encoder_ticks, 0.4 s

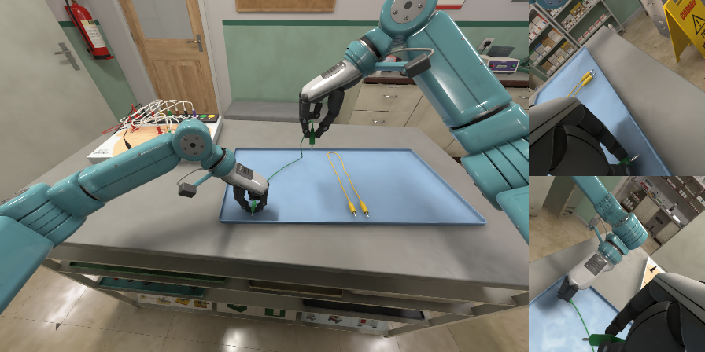R joints 100 26 -50 76 102 -96 -36, 558 -108 192, 0 2 -100, 2 100 2, 1, tips 15 35 124, 16 56 126, 6 45 63. L joints 83 31 -66 104 89 -72 -23, 478 29 19, 0 0 -100, -1 100 0, 0, tips 15 -36 124, 16 -57 125, 7 -44 68. Torso joints 193. Base. Head 0 43. Camera 202 0 390, 73 0 -68, 0 -100 0
3183,2348,1476,2909,3204,956,1643,1,15,35,124,16,56,126,6,45,63,2989,2398,1295,3232,3060,1232,1791,0,15,-36,124,16,-57,125,7,-44,68,193,0,0,2048,2048,2538

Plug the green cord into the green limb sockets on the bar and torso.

3182,2357,1478,2912,3201,958,1640,0,18,50,120,19,40,119,6,45,63,3004,2395,1304,3231,3075,1218,1793,0,16,-46,121,18,-47,121,7,-44,63,193,0,0,2048,2050,2537
